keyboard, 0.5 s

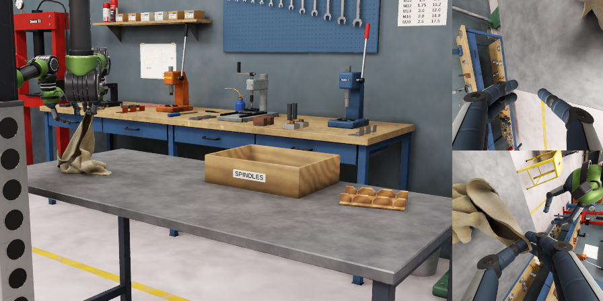R -526 223 2172, -38 66 64, -37 -75 55, 0, tips 0 -7 146, 12 4 147, -12 6 148. L -631 267 2319, 52 74 42, -57 67 -47, 32, tips 0 25 145, 12 -24 147, -12 -24 146. Base. Camera 458, 0 17 99, 100 0 0

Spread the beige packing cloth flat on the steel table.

R> d41 r48 w17 i4 e11 j2 L> x1
